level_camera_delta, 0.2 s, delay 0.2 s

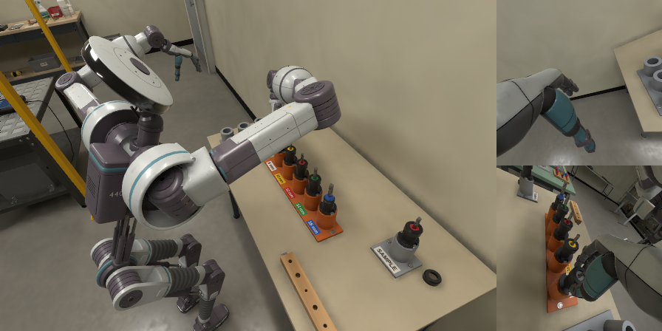R 77 749 995, 0 100 0, -20 0 -98, 40, tips 21 27 153, 34 87 154, 9 88 154. L -395 586 1423, 0 100 0, -75 0 -66, 119, tips 22 14 152, 30 -130 154, 6 -130 154. Camera 916, -7 68 73, 99 10 0

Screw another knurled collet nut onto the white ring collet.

R500502499500571501486t503531492i498485496m499486496
